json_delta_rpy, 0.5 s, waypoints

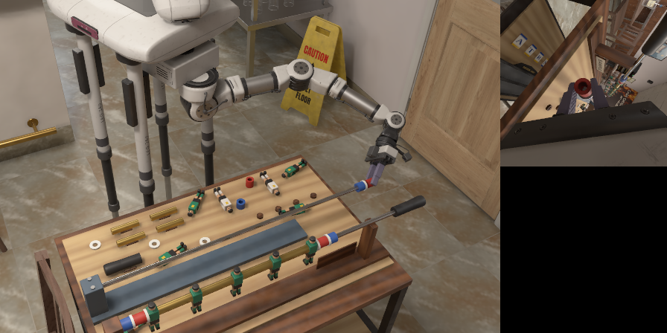R 809 221 119, 23 -83 -50, 65 -25 71, 27. Base. Camera 1338 -1047 1371, -47 57 -68, 75 66 4

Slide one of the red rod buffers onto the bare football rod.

{"arm": {"position": {"x": -12.9, "y": -35.9, "z": 0.0}, "rotation": {"roll": -0.3, "pitch": 0.2, "yaw": 0.1}, "grip": 0.37}, "base": {"forward": 0.1, "left": 0.0, "turn_left": 0.0}}
